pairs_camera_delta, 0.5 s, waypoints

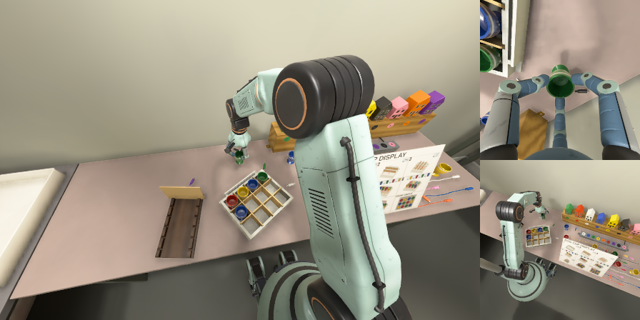R -1 -29 751, 1 60 80, -50 -69 52, 39, tips 0 -27 146, 25 14 146, -23 13 146. Base. Camera 685, 0 -60 -80

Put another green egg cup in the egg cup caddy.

position x=+28 y=+53 z=-132 rotation rx=-0.1 ry=+0.0 rz=+0.0 grip=-15 thumb thumb_x=+0 thumb_y=+14 thumb_z=-6 index index_x=-20 index_y=-10 index_z=-9 middle middle_x=+20 middle_y=-11 middle_z=-10 | base forward=+0 left=+0 turn_left=+0.0
